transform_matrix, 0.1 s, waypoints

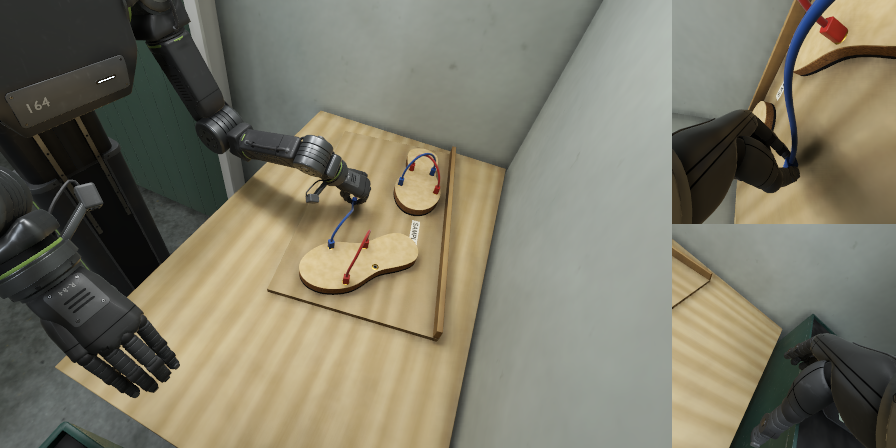R 523 -224 246, 0 0 -100, 100 0 0, 81, tips 13 -10 103, 18 89 104, 3 90 105, -11 90 102, -24 88 86. L 530 323 42, -14 38 -92, -92 -39 -2, 3, tips 12 -26 104, 14 -47 105, 5 -37 59, -8 -34 52, -17 -33 48. Base. Camera 774 -258 638, -30 60 -74, 85 52 7
right matrix: 0.000 1.000 -0.002 0.523 1.000 0.000 0.001 -0.224 0.001 -0.002 -1.000 0.246; gripper: 0.081; thumb: 0.013 -0.010 0.103; index: 0.018 0.089 0.104; middle: 0.003 0.090 0.105; ring: -0.011 0.090 0.102; little: -0.024 0.088 0.086
left matrix: 0.365 -0.921 -0.136 0.530 -0.840 -0.389 0.378 0.323 -0.401 -0.024 -0.916 0.042; gripper: 0.003; thumb: 0.012 -0.026 0.104; index: 0.014 -0.047 0.105; middle: 0.005 -0.037 0.059; ring: -0.008 -0.034 0.052; little: -0.017 -0.033 0.048
base: 0.000 0.000 0.000

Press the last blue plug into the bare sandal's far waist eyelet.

right matrix: 0.000 1.000 -0.001 0.522 1.000 0.000 0.000 -0.225 0.000 -0.001 -1.000 0.247
left matrix: 0.349 -0.934 0.072 0.548 -0.918 -0.326 0.225 0.279 -0.187 -0.145 -0.972 0.104; gripper: 0.000; thumb: 0.014 -0.039 0.100; index: 0.016 -0.032 0.100; middle: 0.005 -0.037 0.056; ring: -0.008 -0.034 0.051; little: -0.017 -0.033 0.045
